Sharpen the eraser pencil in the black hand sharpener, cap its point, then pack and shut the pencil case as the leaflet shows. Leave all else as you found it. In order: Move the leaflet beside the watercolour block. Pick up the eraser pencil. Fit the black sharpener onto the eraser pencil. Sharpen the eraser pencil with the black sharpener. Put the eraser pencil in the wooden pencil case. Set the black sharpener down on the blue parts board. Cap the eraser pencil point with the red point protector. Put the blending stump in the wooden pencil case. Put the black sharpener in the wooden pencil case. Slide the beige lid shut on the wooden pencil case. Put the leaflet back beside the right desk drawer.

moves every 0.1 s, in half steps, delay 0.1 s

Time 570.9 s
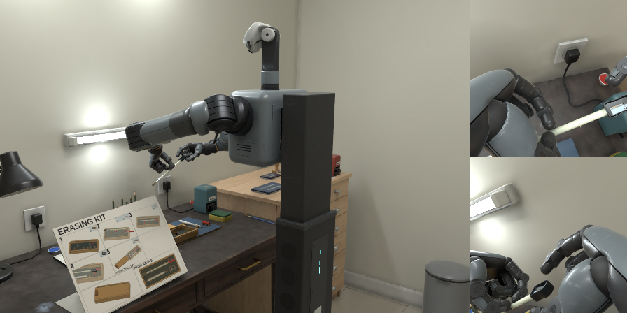C511 R441600769443547432418480554025t517517623i526575625m506543574r487540567e568591747 L428610753564574523568460439000t518466608i524448609m506455563r486457556e421557636

R498500501549462555500e409532457
R496500495554456561500
R494498496559450568500t500501500i500499500
R495494498555454565500
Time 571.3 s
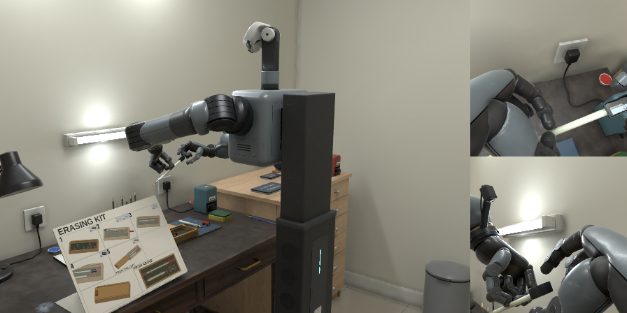C511 R441600769443547433427433514025t517517623i526575625m506543574r487540567e551595741 L428610753564574523568460439000t518466608i524448609m506455563r486457556e421556636

R497492497548460558500t501505500i500495499m500500499r500500499
R500494496531474534500t500503500i500497500m500500501r500501500
R500496496514488511500t500503500i500497500m500501500
Rt500499501i500501501m500500501r500500501
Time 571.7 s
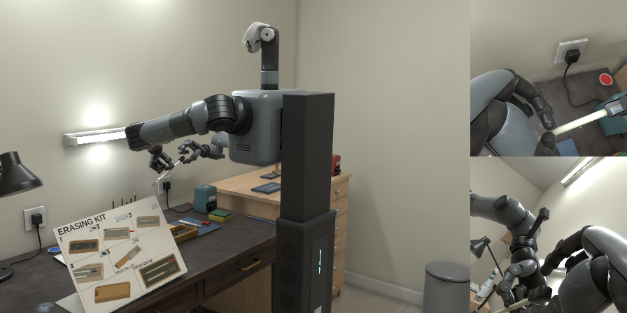C511 R440599769442546433463412472020t517521623i526572624m506543574r487540566e534585747 L428611754564574523568460439000t518466608i524448609m506455563r486457556e421557636

Rt500502500i500498500
Rt500509498i499491498m500500498r500500498
Rt500501500i500499500m500501500r500500499
R500502500t500502501i500499501r500500501
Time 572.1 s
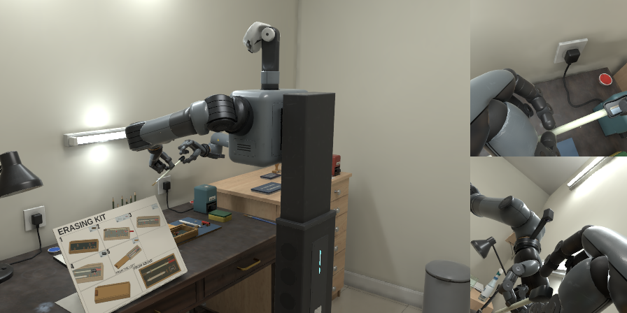C511 R440599768443547433464412469016t517524623i525568624m506544575r487540566e533584748 L428610753564574523568460439000t518466608i524448609m506455563r486457556e421557636

R498504501t500501501i500499501m500500501r500500501
R498506501t500504500i500495500
R498504501t500505500i500494500
Rt500505500i500495500
